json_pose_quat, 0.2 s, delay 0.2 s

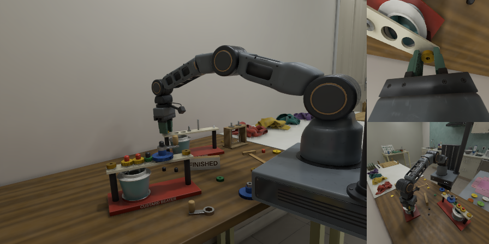R 680 50 136, 0 0 -100, -28 96 0, 27. Base. Camera -107 691 365, 71 -68 -19, -70 -71 -6
{"arm": {"position": [0.680, 0.050, 0.136], "rotation": [0.000, -0.140, 0.990, -0.002], "gripper": 0.027}, "base": [0.000, 0.000, 0.000]}

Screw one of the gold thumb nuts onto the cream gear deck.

{"arm": {"position": [0.680, 0.050, 0.135], "gripper": 0.042}}
